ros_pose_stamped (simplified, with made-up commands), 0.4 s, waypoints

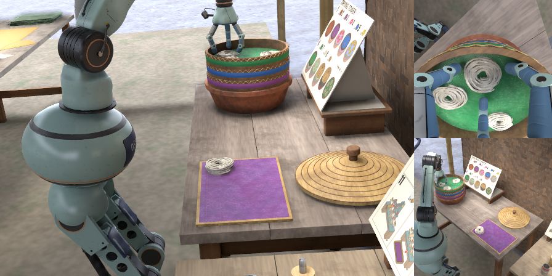R 380 429 203, 0 0 -100, 91 41 0, 83, tips 0 -49 146, 43 25 147, -42 25 147. Base. Camera 387 -1579 690, -5 92 -38, 100 2 -8
pose: {position: {x: 0.3804, y: 0.4288, z: 0.2031}, orientation: {x: 0.542, y: 0.840, z: 0.000, w: 0.000}}
gripper: {position: 0.0829}
thumb: {thumb_x: 0.0000, thumb_y: -0.0492, thumb_z: 0.1464}
index: {index_x: 0.0428, index_y: 0.0250, index_z: 0.1466}
middle: {middle_x: -0.0425, middle_y: 0.0255, middle_z: 0.1466}
base: {forward: 0.0000, left: 0.0000, turn_left: 0.000}

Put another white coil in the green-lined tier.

pose: {position: {x: 0.3773, y: 0.4025, z: 0.2464}, orientation: {x: 0.525, y: 0.851, z: 0.001, w: 0.001}}
gripper: {position: 0.0889}
thumb: {thumb_x: 0.0000, thumb_y: -0.0523, thumb_z: 0.1464}
index: {index_x: 0.0458, index_y: 0.0260, index_z: 0.1466}
middle: {middle_x: -0.0455, middle_y: 0.0265, middle_z: 0.1466}
